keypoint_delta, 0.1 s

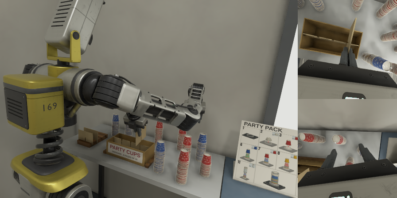R 272 332 1004, 7 92 40, 98 0 -18, 69. L -27 394 903, 19 90 39, 90 0 -43, 2. Base. Camera 555, 2 22 98, 100 -7 0

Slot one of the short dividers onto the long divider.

R500500500 L499503500496500501504500497 B500500500
